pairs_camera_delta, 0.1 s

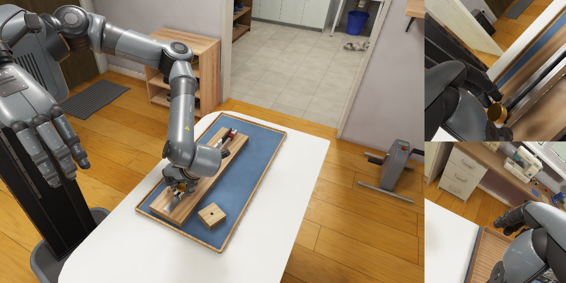R -245 11 455, 0 76 65, 76 42 -49, 96, tips 17 -13 122, 29 106 123, 6 107 125, -18 107 121. L -91 138 877, -2 76 65, 76 44 -49, 40, tips 18 -20 123, 26 -76 124, 6 -77 124, -13 -41 63. Base. Camera 1541, 0 -76 -65

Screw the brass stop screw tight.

R: position x=-1 y=+0 z=+0 | L: position x=-1 y=-1 z=+0 rotation rx=+0.1 ry=-12.7 rz=-10.9 grip=-1 thumb thumb_x=-1 thumb_y=+1 thumb_z=+0 index index_x=+0 index_y=+1 index_z=+0 middle middle_x=+0 middle_y=+2 middle_z=+0 ring ring_x=+0 ring_y=+1 ring_z=+3 | base forward=+0 left=+0 turn_left=+0.0
